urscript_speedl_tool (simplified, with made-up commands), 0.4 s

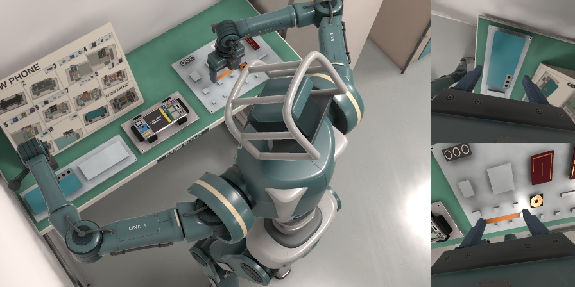R 90 1663 1076, 2 100 0, 81 -2 59, 81. L -423 1648 677, 0 100 0, -59 0 80, 88. Base. Camera 1725, 3 90 44, 100 -4 0

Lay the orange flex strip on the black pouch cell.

right: speedl(in_tool([-0.007, -0.231, -0.002, 0.00, 0.00, -0.01]), a=5)
right: rq_move(77)
left: speedl(in_tool([0.000, 0.000, 0.000, 0.00, 0.00, 0.00]), a=5)
left: rq_move(52)
set_base([0.000, 0.000, 0.000])
